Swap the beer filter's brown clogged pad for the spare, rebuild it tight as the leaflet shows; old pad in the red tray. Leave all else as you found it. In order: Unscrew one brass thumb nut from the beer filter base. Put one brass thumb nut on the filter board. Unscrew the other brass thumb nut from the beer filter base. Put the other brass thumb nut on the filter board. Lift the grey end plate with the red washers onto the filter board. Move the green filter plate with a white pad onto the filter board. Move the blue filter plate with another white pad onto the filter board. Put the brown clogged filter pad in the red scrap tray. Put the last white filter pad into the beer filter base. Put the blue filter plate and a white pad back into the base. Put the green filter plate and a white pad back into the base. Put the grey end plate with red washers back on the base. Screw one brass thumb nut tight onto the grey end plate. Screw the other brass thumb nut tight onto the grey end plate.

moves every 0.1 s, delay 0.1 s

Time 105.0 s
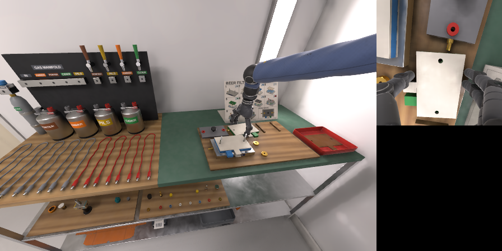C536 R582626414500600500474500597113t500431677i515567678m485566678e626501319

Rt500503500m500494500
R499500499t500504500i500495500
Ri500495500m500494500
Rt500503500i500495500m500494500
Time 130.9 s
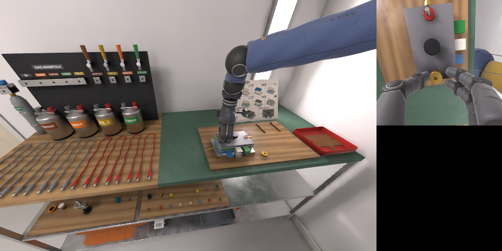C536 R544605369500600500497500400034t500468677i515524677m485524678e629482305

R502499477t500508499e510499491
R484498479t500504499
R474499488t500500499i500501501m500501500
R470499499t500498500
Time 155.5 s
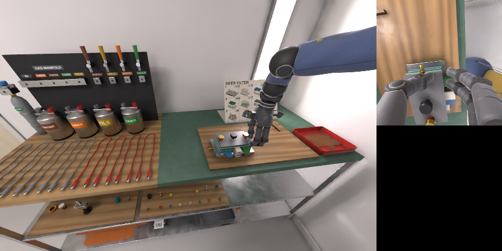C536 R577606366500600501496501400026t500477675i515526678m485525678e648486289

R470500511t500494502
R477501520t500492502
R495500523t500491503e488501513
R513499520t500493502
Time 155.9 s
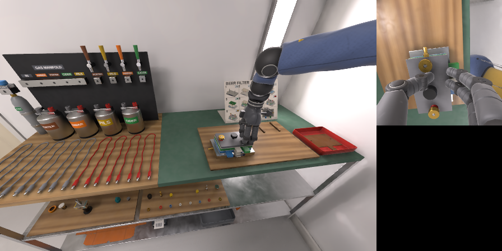C536 R568606371500600500496500400028t500474676i515526678m485525678e643486296

R524498510t500499500
R527499500
R525499489t500504499
R518499480t500505499
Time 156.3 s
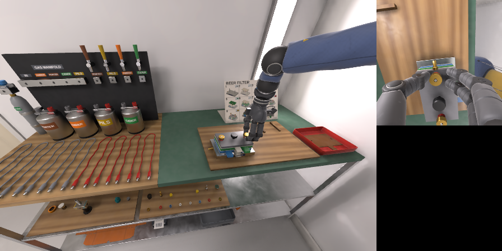C536 R578606374499600500497500400035t500468678i515526678m485525678e644486294

R501498477t500506499
R484498479t500505499e500497497
R474499488t500503499
R468499498
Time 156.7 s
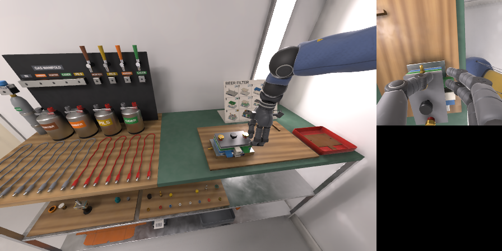C536 R577606366500600501496501400026t500477676i515526678m485525678e648486289

R470500511t500495501
R478501520t500493502
R496500522t500492502
R513499519t500496501e498502504
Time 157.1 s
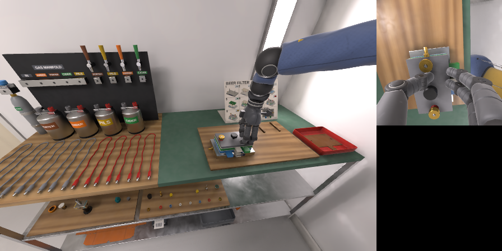C536 R568606371500600500496500400028t500475676i515526678m485525678e643485296

R523498510
R527499500t500501500
R525499488
R519499480t500506499
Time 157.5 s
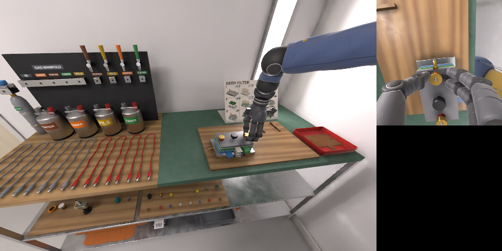C536 R578606374499600500497500400035t500468678i515526678m485525678e644486294

R502499477t500506499
R484499479t500505499
R473499488t500502500e492497507
R467499498t500501500e485496514
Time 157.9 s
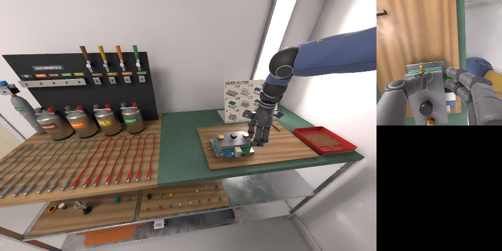C536 R576606366500600501495501400024t500479675i515526678m485525678e647486290

R467499511t500495501
R477501520t500492502
R496501523t500491502
R514499519t500497501
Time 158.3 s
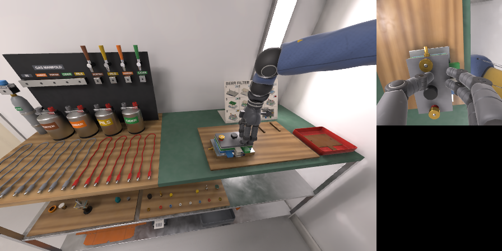C536 R568606371500600500496500400028t500474676i515526678m485525678e642485296

R522498510
R521498503
R510498504t500504499
R497497507t500505499
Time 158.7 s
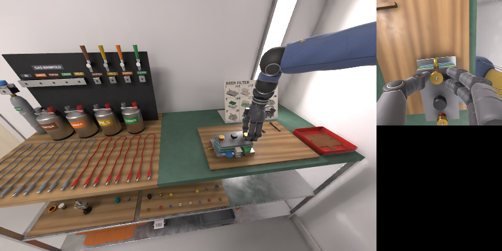C536 R576606376499600500497500400032t500471677i515526678m485525678e643486295

R492497506t500504499
Rt500501500
hold
Rt500499500
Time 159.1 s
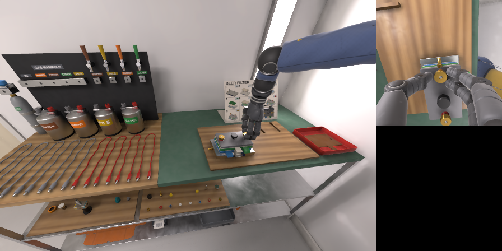C536 R575606378500600500497500400029t500474677i515526678m485525678e642486297

hold
hold
R498499499500501500500t500509500i500491500m500492500
R499500499500503500500t500503499i500497499m500498499
R499500499500510499500t500513496i500489497m500490497e501502501
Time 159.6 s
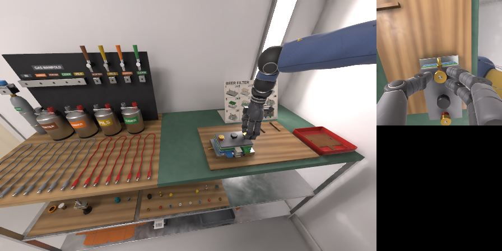C536 R575606378500600500496500400026t500475677i515524679m485524678e642486297

R499499499500519499500t500523490i500482493m500483494
R499498499500532500500t500530485i500477490m500477491
R500498499500543500500i500478491e507511502
R501498498500550500500t500530486i500477491
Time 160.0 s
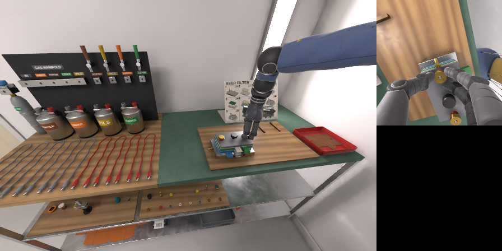C536 R575606378500600501469501405017t500479676i515519677m485518677e643488297

R500498498500551500500t500529486e506512503
R500498498499551500500
R499498498499551500500
R498499500500541500500i500481492m500477491e503510503
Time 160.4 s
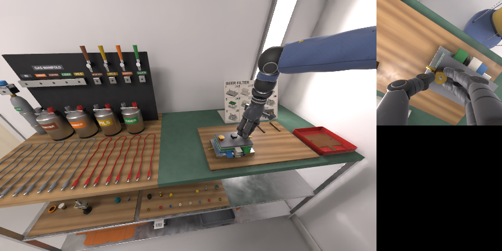C536 R575606377500600500413500450016t500480675i515517677m485519677e646493298

R498498501500528499500
R498498501500520499500
R498499500500492500500m500475489
hold
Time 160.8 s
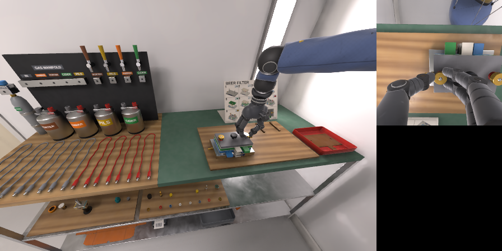C536 R575606377501600500400501494016t500480675i515516677m485521678e647495299

hold
hold
hold
Rt500515494i500491497m500488496e499496499
R498497500t500499500i500499500m500499500e497491497
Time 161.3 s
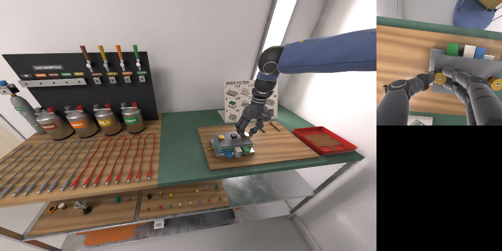C536 R575606377500600500402500481016t500480675i515517677m485520677e647495298

R498496500t500498500i500501500m500501500e496489497
R498494500t500498500i500502500m500502500e497490496
R499485500t500498500i500504500m500504500e497488494
R499475498t500493500i500510500m500508500e498487492
